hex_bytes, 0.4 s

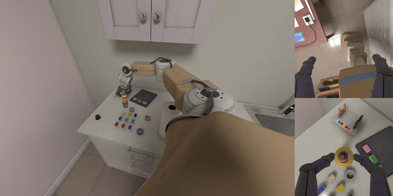R -182 480 650, -24 85 47, 89 0 45, 39, tips 0 -28 146, 0 28 146. L -334 155 -92, 0 100 0, 49 0 87, 126, tips 0 75 146, 0 -74 147. Base. Head -61 38. Camera 611, 0 62 78, 100 0 0

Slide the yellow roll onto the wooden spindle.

7EE7EB836800800800CF08008008008008008007F78057FC800800800000800800800800800800800800800800800
